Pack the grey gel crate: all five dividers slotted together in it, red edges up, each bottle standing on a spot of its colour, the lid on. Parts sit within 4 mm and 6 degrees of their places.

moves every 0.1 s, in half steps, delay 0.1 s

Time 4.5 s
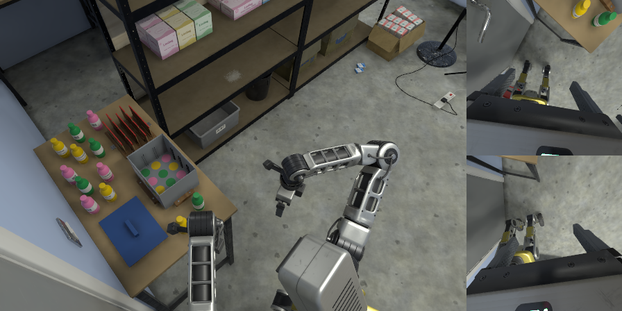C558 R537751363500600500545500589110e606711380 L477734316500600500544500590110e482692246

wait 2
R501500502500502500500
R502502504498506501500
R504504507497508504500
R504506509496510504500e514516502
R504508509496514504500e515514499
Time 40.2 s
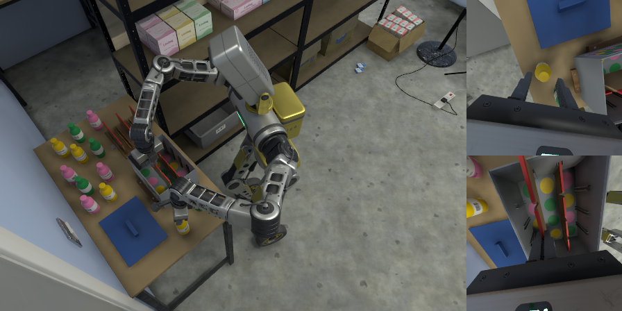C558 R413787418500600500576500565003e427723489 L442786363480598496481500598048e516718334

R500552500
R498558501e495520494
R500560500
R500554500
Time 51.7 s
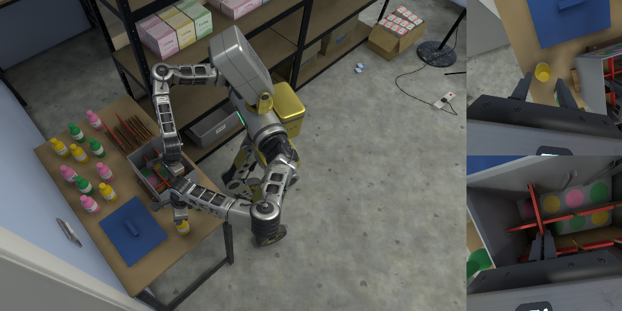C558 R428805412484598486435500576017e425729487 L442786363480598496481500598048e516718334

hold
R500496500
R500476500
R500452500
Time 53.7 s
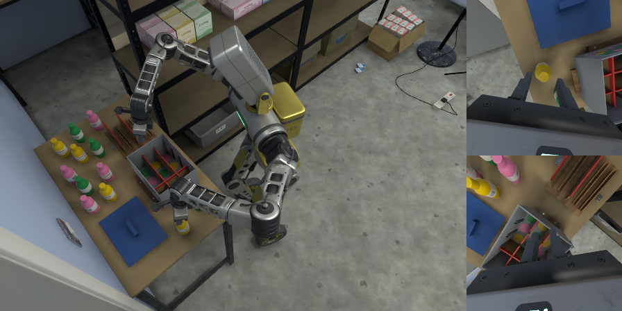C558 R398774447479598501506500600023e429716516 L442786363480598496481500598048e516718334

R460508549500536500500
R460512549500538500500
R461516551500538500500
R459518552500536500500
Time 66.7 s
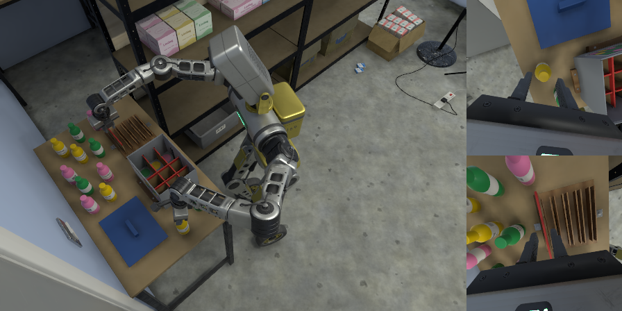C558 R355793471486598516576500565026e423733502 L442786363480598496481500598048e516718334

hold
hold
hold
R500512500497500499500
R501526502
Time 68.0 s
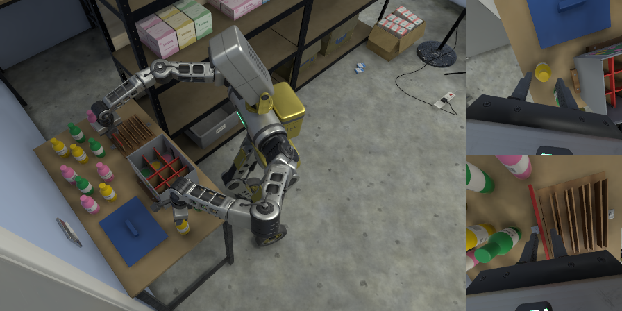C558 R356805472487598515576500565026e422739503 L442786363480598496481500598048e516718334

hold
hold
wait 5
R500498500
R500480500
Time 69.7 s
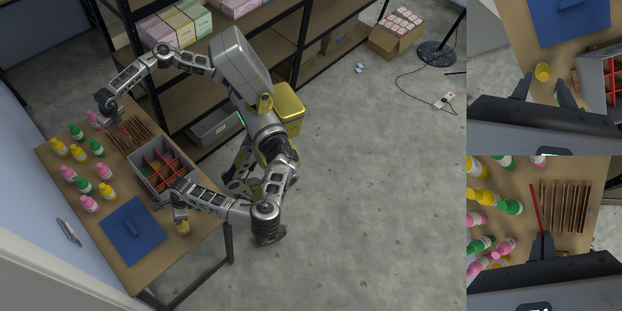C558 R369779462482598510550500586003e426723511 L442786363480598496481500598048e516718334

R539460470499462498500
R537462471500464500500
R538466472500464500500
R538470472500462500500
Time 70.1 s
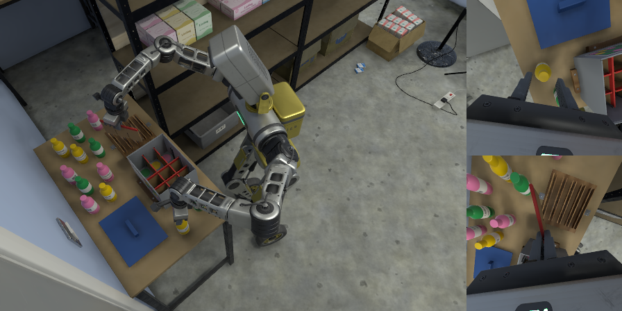C558 R378770455479598504520500598003e428718514 L442786363480598496481500598048e516718334

R536478473500462500500
R536486473499462498500
R538492472499464498500
R538496472500464500500
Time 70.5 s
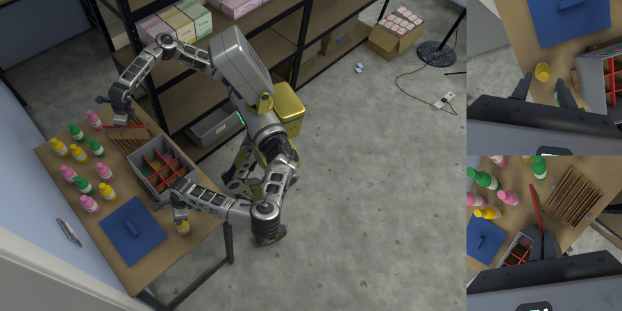C558 R385767450479598499495500600003e428717515 L442786363480598496481500598048e516718334

R539498474500462500500
R539500471500462500500
R539502471500464500500e503494496
R543500470500464500500
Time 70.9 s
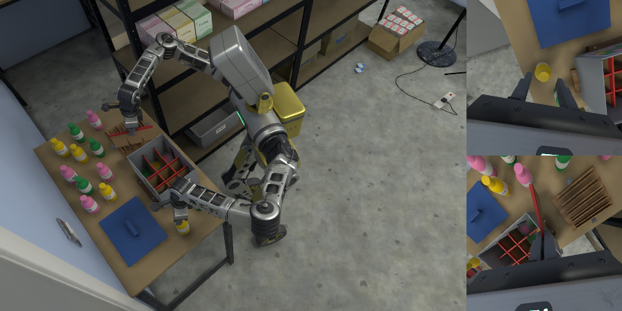C558 R395767443480598492464500593003e429716516 L442786363480598496481500598048e516718334

R545498469500462500500
R547500465499462498500
R548502467499466498500
R543500470500472500500
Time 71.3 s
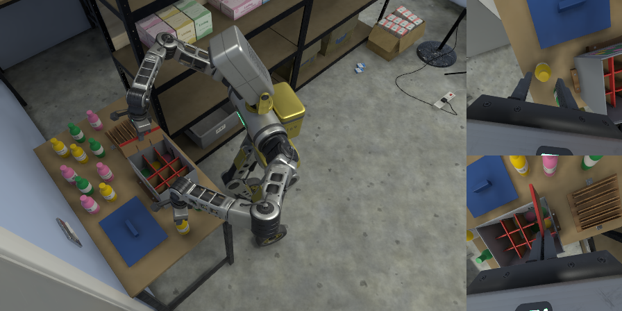C558 R406767436483598487440500580003e429716514 L442786363480598496481500598048e516718334

R533500477500480500500
R519500488500490500500
hold
hold
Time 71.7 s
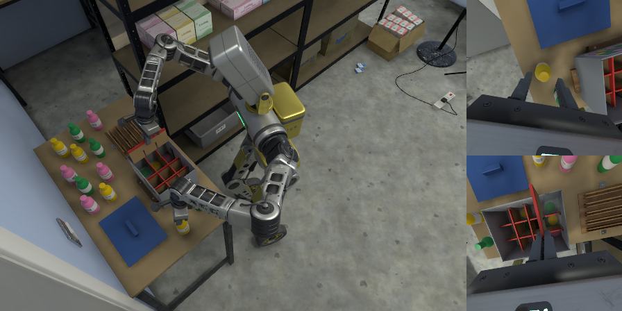C558 R409767433484598486435500576003e428716512 L442786363480598496481500598048e516718334

hold
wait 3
R500522500502500499500
R500546500
R500560500
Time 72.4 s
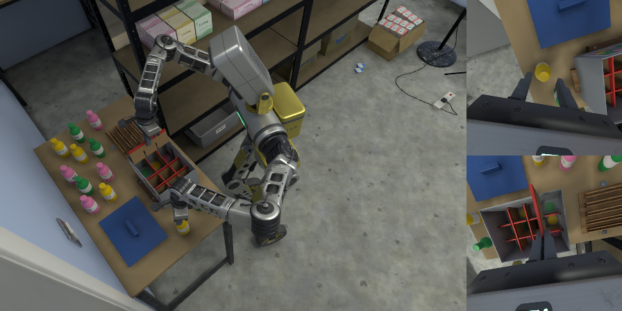C558 R409773433485598487435500576003e428718512 L442786363480598496481500598048e516718334

R498562501e493518499
R500556500
R500548500
R500546500
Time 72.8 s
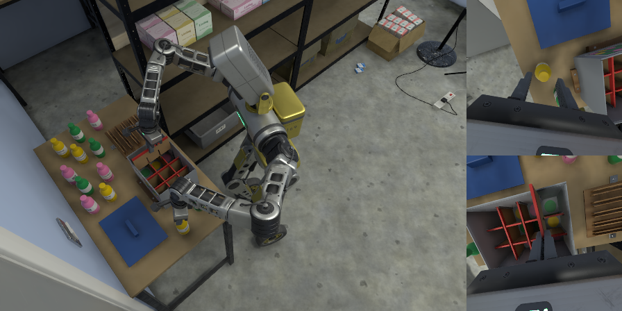C558 R409785434484598487435500576003e426722512 L442786363480598496481500598048e516718334

R500546500
R500550500
R500556500
R501558502
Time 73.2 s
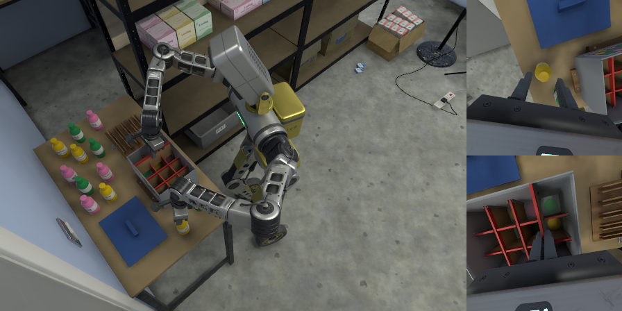C558 R409795434485598487435500576003e424727511 L442786363480598496481500598048e516718334

R500556500
R500542500
R500526500
R500512500
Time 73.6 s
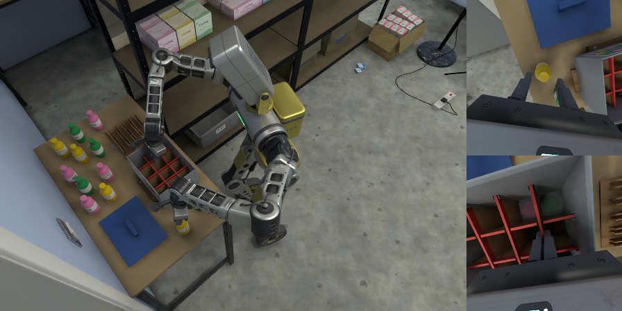C558 R409805434485598487435500576003e423732510 L442786363480598496481500598048e516718334

hold
hold
R500500500500502500517
hold
hold
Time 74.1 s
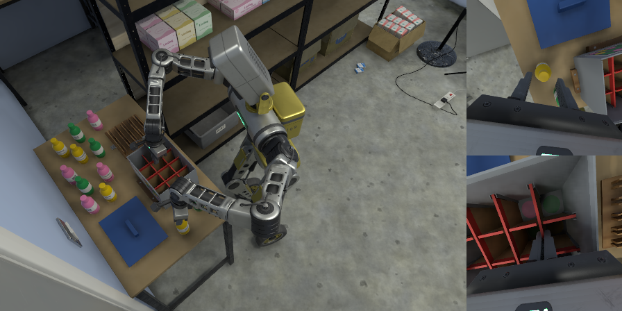C558 R409805434485598487435500576020e423732510 L442786363480598496481500598048e516718334

R500494500
R500476500
R500454500e506472504
R499426498
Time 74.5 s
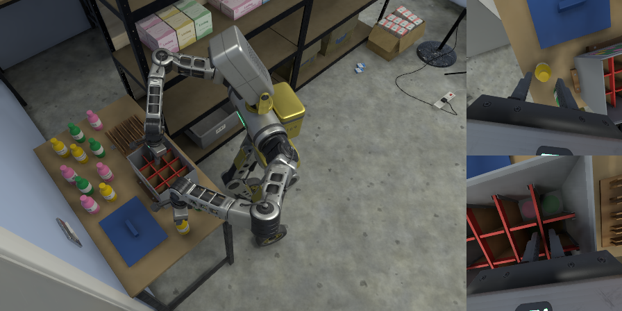C558 R409801434484598487435500576020e424729511 L442786363480598496481500598048e516718334

R495408498
R479404497
R459416494499504503506
R429448488496508506500
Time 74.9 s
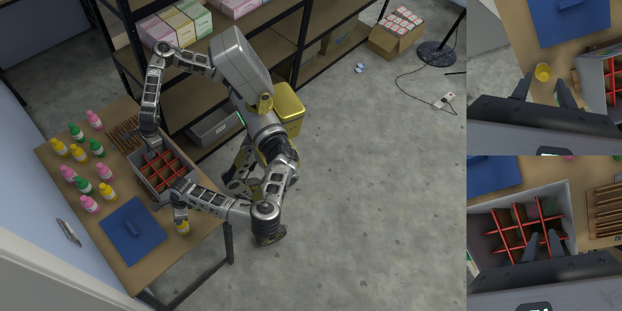C558 R406782433484598487436500576024e426722511 L442786363480598496481500598048e516718334

R404480483495512507513
R391498483496516509500e494510461
R391506483494516510509e494514456
R393512482492516511500e494522452
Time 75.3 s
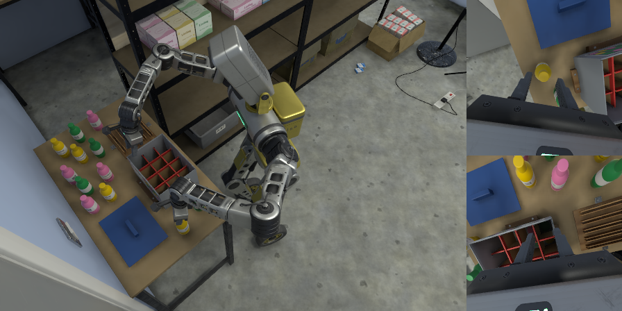C558 R382778429476596485445500583048e425724503 L442786363480598496481500598048e516718334

R394522484494516510500
R395526483495514512500
R402530482494512510500
R422528487496510506500
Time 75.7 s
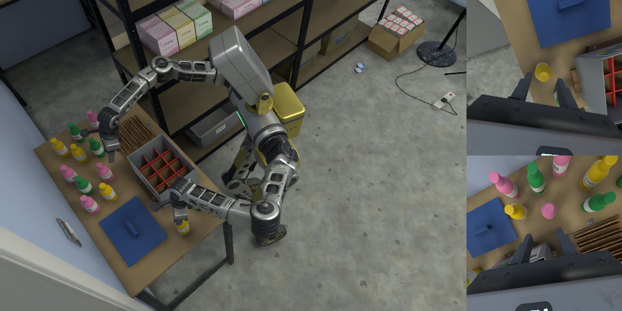C558 R360783425469594484454500589048e424732489 L442786363480598496481500598048e516718334

R446524491498506505500
R473514495
hold
hold
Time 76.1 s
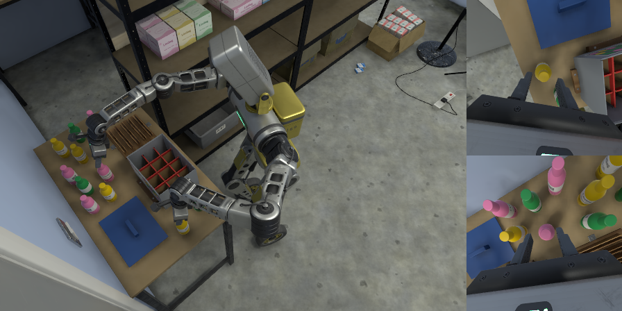C558 R353786424467593484456500590048e426737480 L442786363480598496481500598048e516718334

hold
R499500498
hold
hold
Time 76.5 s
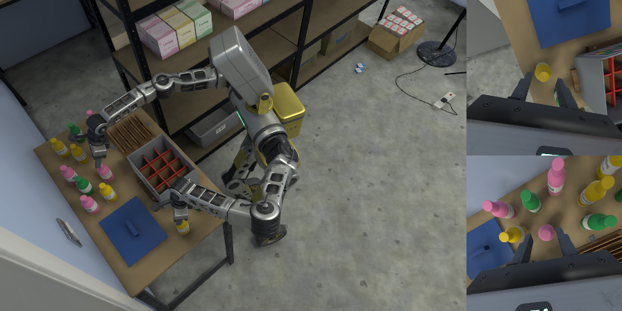C558 R352786424466593484456500590048e426737480 L442786363480598496481500598048e516718334

hold
R500520500
R500538500500502500500
R498542501
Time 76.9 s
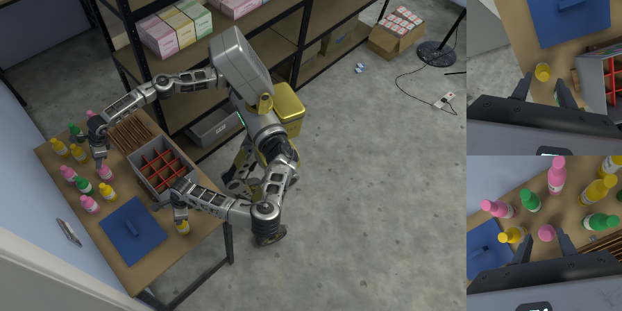C558 R352791424466593484457500590048e425738481 L442786363480598496481500598048e516718334

R498534501
R500522500
R502512499
R500504500
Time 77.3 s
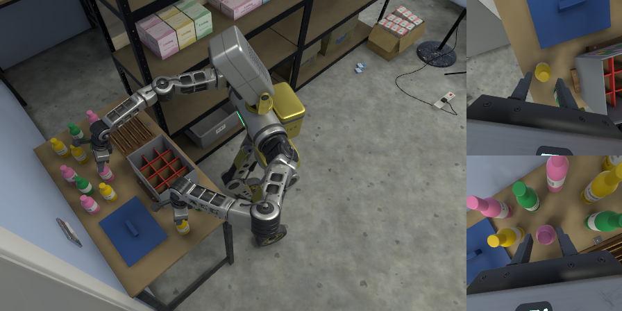C558 R352795424466593484457500590048e425741481 L442786363480598496481500598048e516718334

hold
hold
R502500499500500500473
hold
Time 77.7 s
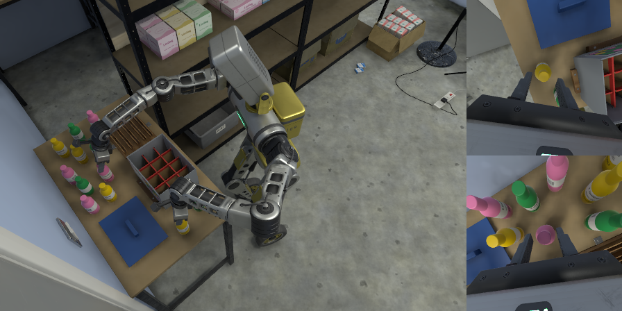C558 R353796424466593484457500590043e425741481 L442786363480598496481500598048e516718334

R498500501
hold
hold
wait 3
R502498499
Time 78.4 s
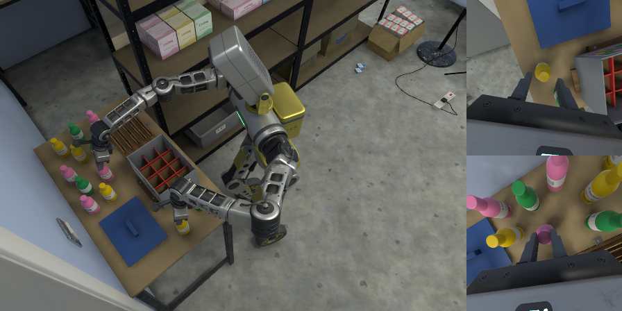C558 R352796424466593484457500590025e425741481 L442786363480598496481500598048e516718334

R502480499
R506458499
R522432500
R537416502
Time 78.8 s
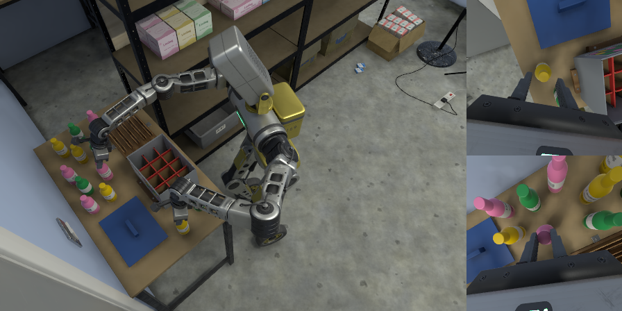C558 R356785424466593484457500590025e425736483 L442786363480598496481500598048e516718334

R551410504
R561412501
R563412502
R565414501
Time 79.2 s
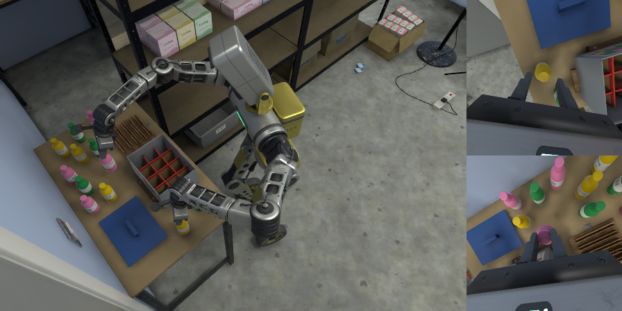C558 R369765425466593484457500590025e426723493 L442786363480598496481500598048e516718334

R574426501e516446532
R586442502e518450536
R597468503e515462539
R604490502e514472538
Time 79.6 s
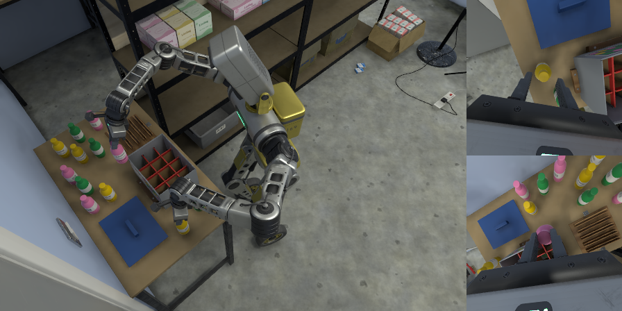C558 R385755425466593484457500590025e429713501 L442786363480598496481500598048e516718334

R606498503e513474531
R608500502e514476524
R608500502e514476515
R608502502e515476508
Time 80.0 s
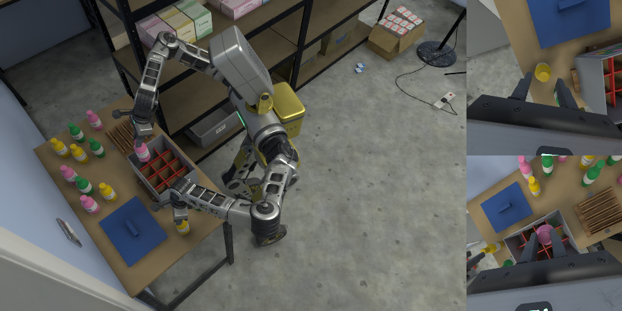C558 R409755426466593484457500590025e432707507 L442786363480598496481500598048e516718334

R606500501e516476501
R601500501e515476495
R581502502e513480494
R556504501e510486493
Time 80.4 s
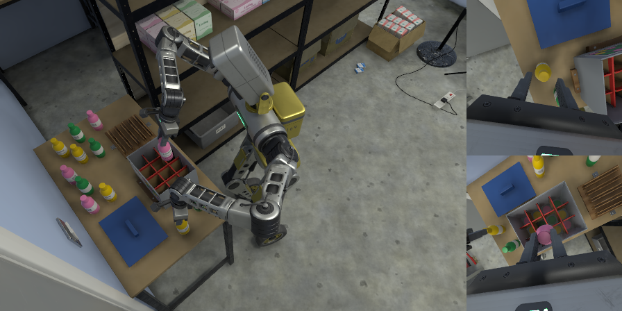C558 R430755427466593484457500590025e436702506 L442786363480598496481500598048e516718334

R529504499
hold
R500500500500498500500
hold
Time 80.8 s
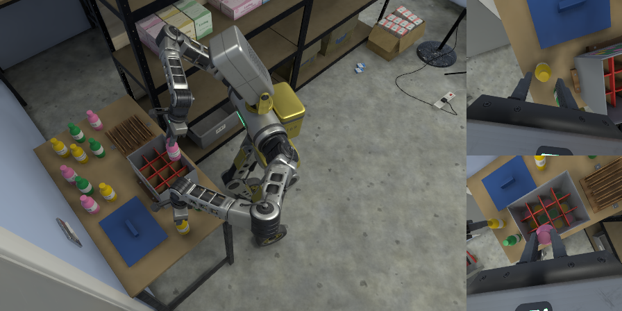C558 R434756427466593484457500590025e436701506 L442786363480598496481500598048e516718334

hold
R499498498
hold
hold
hold
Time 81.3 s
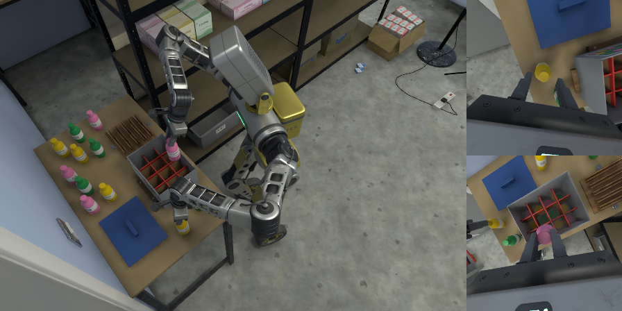C558 R433756426466593484456500590025e436701506 L442786363480598496481500598048e516718334

R502520499 L500518500
R503544501 L501538502
R501564502499500498500 L500542500
R500574500 L500534500e495522494
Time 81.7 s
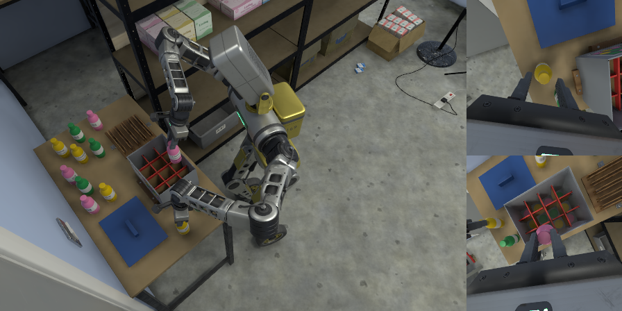C558 R434765426466593483456500590025e434704505 L442792363480598496481500598048e515720334

R500574500 L500522500e496522493
R502570499 L500512500501502502472
R500568500
R501566502e489522483 L500502500500500500500
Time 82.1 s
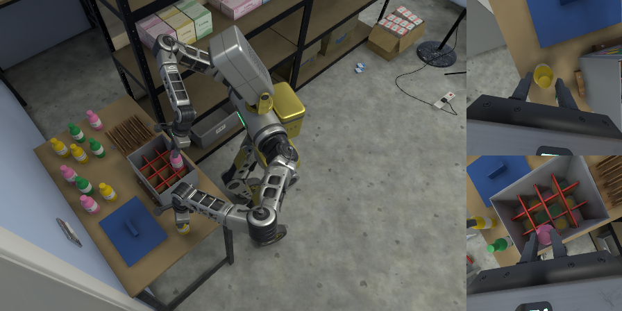C558 R434783426467593483457501590025e430711502 L442796364479598496482500598025e515724333

R501562502
R500554500
R500540500
R502524499 L500498500
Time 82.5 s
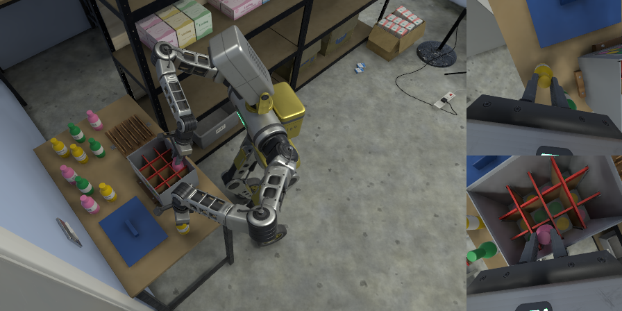C558 R434793426467593483457501590025e428715498 L442796364479598496482500598025e515724333

R500510500 L499484503
R500502500500500500510 L498468505
R501498502500500500505 L497452513
R501498502 L495440522
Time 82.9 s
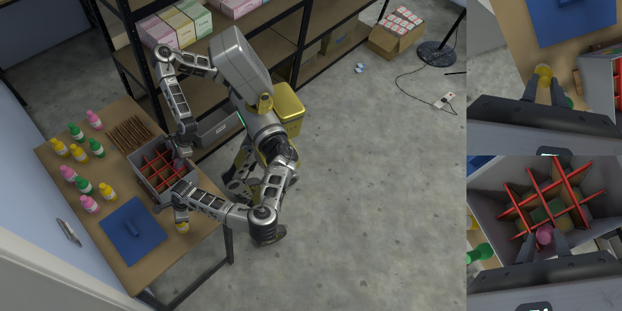C558 R434794426467593483457501590030e428716498 L441790365479598496482500598025e515722333

R500498500 L493434535
R500494500 L490432543e483462524
R500478500 L488432548e480458528
R496456502 L487432551e478462529
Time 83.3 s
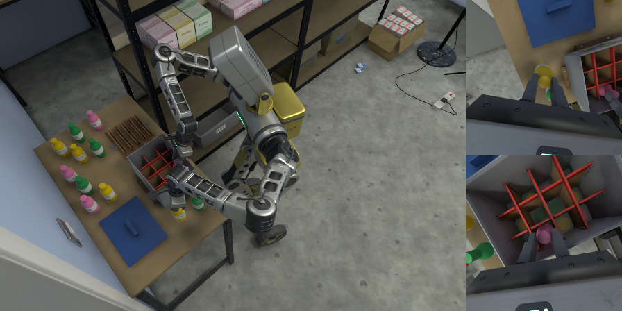C558 R434791426467593483457501590030e428715499 L439773375480598496482500598025e512714338

R485434505501502502500 L489434550e478466529
R467424510499502503500 L488434553e478464533
R436444520499504503500 L487438555
R410476529499506503503 L486444561
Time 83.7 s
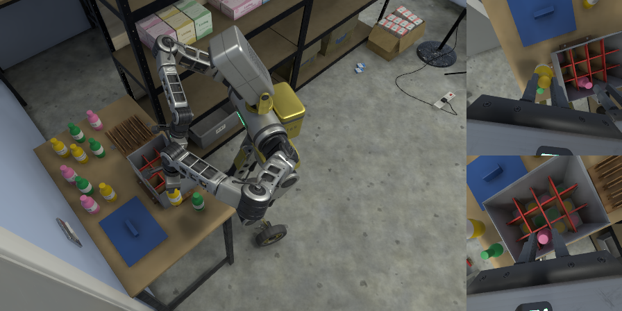C558 R423777430465592484459500591030e431710506 L436759387480598496482500598025e506706345

R397494531499506503500 L483464569
R397500531498508505504 L480482577
R400500532499508507500e497514530 L480494581e458480554
R398500533499508507505e498512523 L481498583e460480558
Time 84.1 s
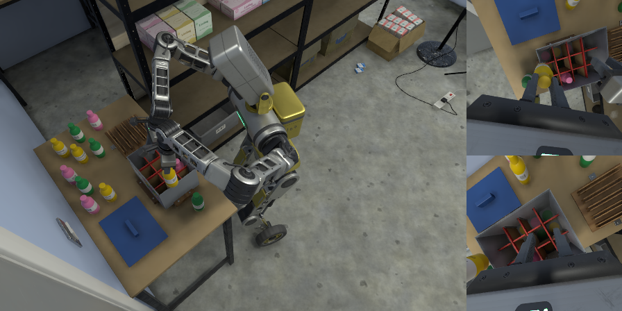C558 R404777436462591485463500593037e429715515 L433756402480598496482500598025e498701356

R397498531497510508500e495516518 L483498582e460486558
R397500531497510508504e495518512 L481498583e461490560
R397504531499510507500 L480500581
R398504533498510505500 L481500579
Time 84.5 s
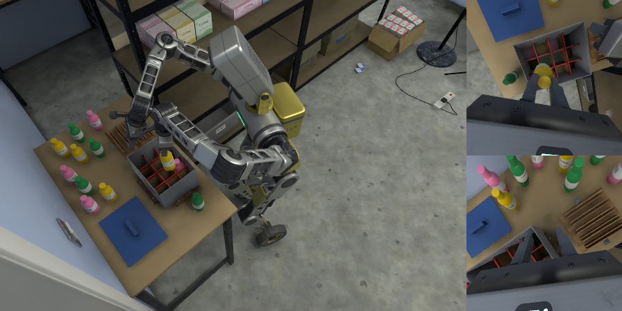C558 R381778443456589487470499595046e428719517 L428756420480598496482500598025e489699369

R400508532498508505500 L484500575
R399510530497508508500 L485500568
R399510530497508508500 L487500555
R401510529498508505500 L491502540
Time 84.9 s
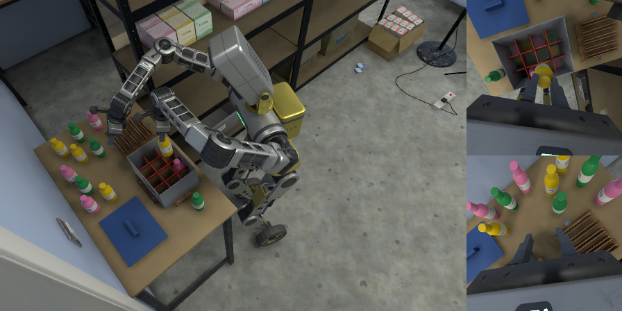C558 R358780450451587488476500597046e426725515 L425756435480598496482500598025e482699381

R404514528498508505500 L496502520
R410518525498506505500 L498500505
R431524519500504504500
R456526511499502503500
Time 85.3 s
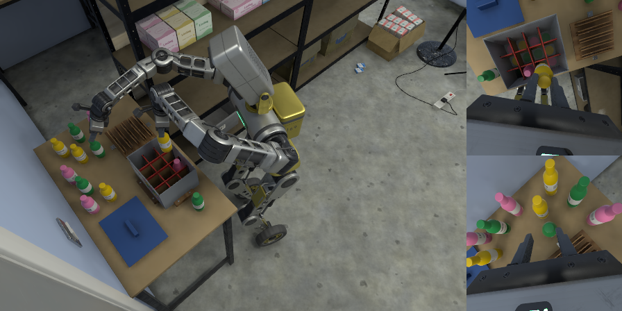C558 R339784456448585490481500598046e423732507 L424756438479598496482500598025e481700384

R479516504
hold
hold
hold
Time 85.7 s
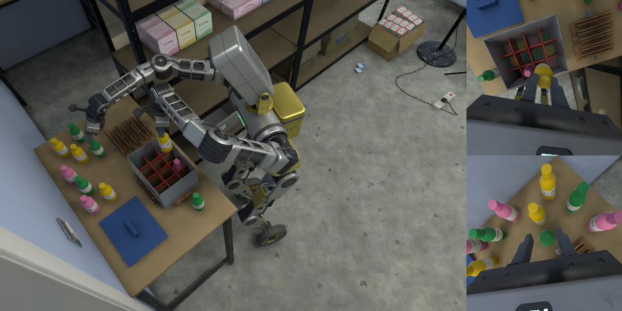C558 R336786456448585490481500598046e422734505 L424756438479598496482500598025e481700384

hold
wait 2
R499520498 L503520501e499500503
R499538498 L503544501500498500500e494506501
R502542499 L501564502e486516498
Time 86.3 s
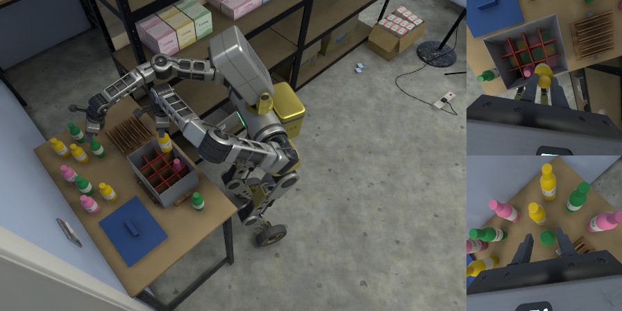C558 R336790456448585490481500598046e422736505 L425761438479598496481500598025e481700384

R500534500 L500574500e483522497
R500524500 L501574502e482524500
R500512500500500500474 L501570502e483524502
L500568500e484524504
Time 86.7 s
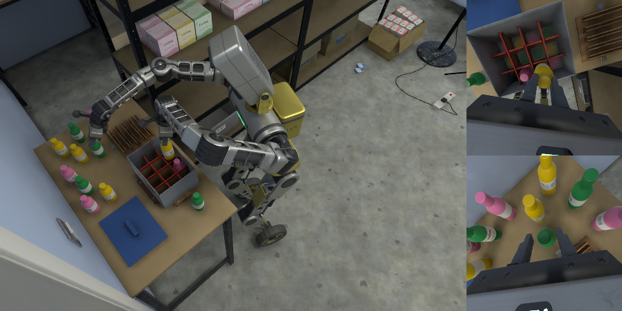C558 R336795456448585490481500598046e422738505 L425775438479598496481500598025e477705384

L502568499e484526504
R500500500 L500562500e484524504
L500554500e485522505
L500540500e489516505
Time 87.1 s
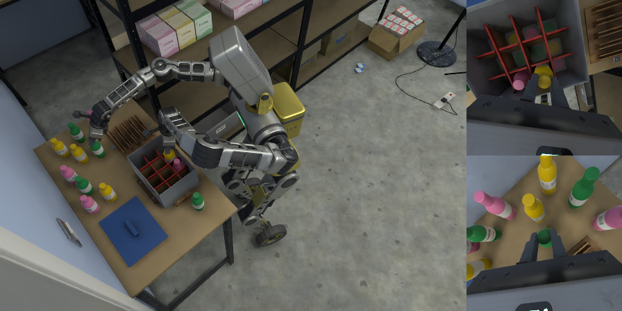C558 R336795456448585490481500598025e422738505 L425791438479598496481500598025e474711384

R502498499 L502524499
R504482498 L502510499
R507462496 L500504500500500500510
R524442490500498500500 L500498500500500500505
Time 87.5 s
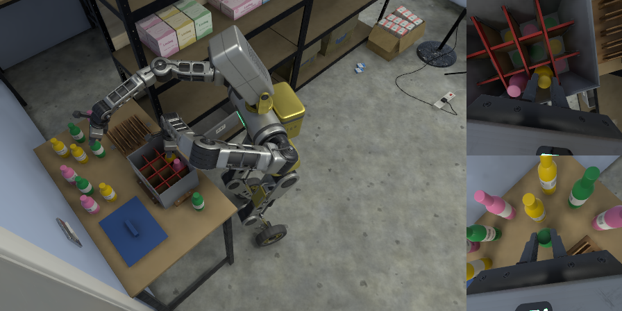C558 R337793456448585490481500598025e422736506 L425795438479598496481500598025e473712385

R546434484
R564434477500496500500
R575440472500494500500e518446531 L500496500
R577444471500492500500 L500480500
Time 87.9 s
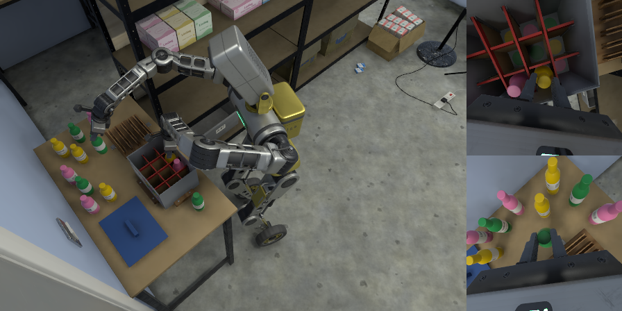C558 R348779452448585489479500598025e425726512 L425794438480598496481500598030e473712385

R579444470500492500500 L503458496
R579442470500492500500 L507438487499502498500
R579442470500490500500 L518430473500504496504
R579444470500490500500 L531450446501510493500
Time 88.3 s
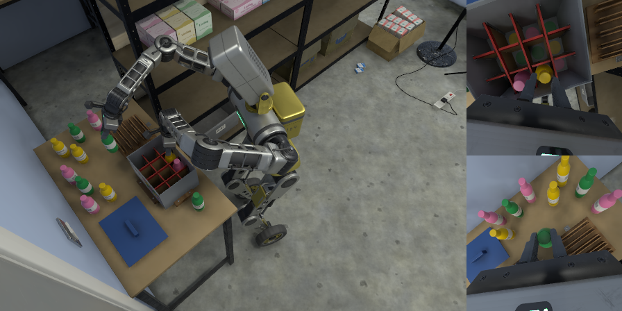C558 R367766445449585485472500596025e429717517 L426782435481598496482500598033e477707380

R581448469500490500500 L545478424500516491508e541484426
R585458464499490498500 L549494415501518488500
R590472464499490498500 L551498414500518487506
R594486464500490500500 L550502412499520485500
